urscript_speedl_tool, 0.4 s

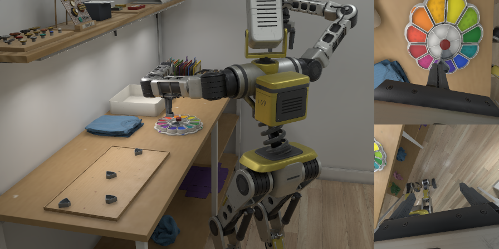R 424 434 2085, 0 100 0, 88 0 47, 110. L -103 716 2036, 1 100 -1, 68 -1 -73, 1. Base. Camera 1588, -1 36 93, 100 2 0

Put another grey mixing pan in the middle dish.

speedl(in_tool([0.000, 0.000, 0.000, 0.00, 0.00, 0.00]), a=5) # right
rq_move(0) # right
speedl(in_tool([0.114, -0.073, 0.030, 0.01, 0.01, 0.07]), a=5) # left
rq_move(255) # left
set_base([0.000, 0.000, 0.000])
